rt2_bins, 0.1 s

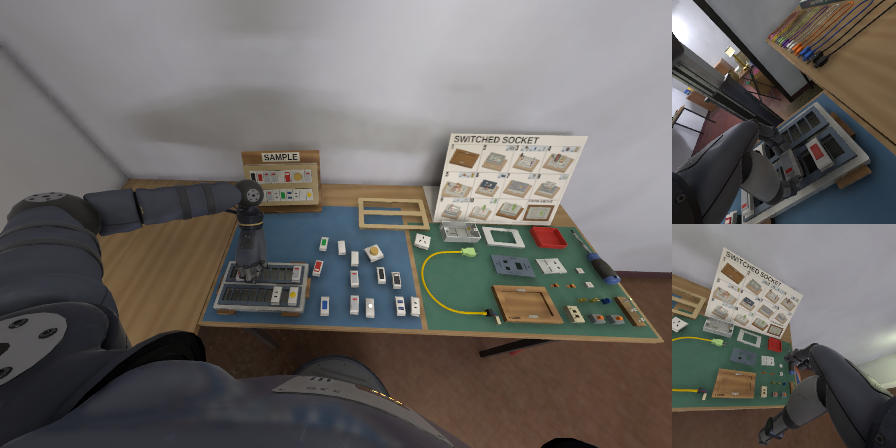R 360 -470 351, 0 0 -100, 97 -25 0, 96, tips 15 -12 123, 21 106 124, 4 106 125, -13 107 122, -28 104 102. L 349 309 61, -2 -2 -100, 98 19 -3, 41, tips 15 -19 124, 23 -74 126, 6 -75 125, -10 -42 58, -22 -42 52. Base. Camera 123 17 656, 59 14 -80, 23 -97 0

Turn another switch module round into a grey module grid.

0 128 128 128 128 128 128 0 128 128 128 128 128 128 128 128 128 128 128 128 128 128 128 128 127 125 128 128 128 186 128 128 128 128 128 128 128 128 128 128 128 128 128 128 128 128 128 128
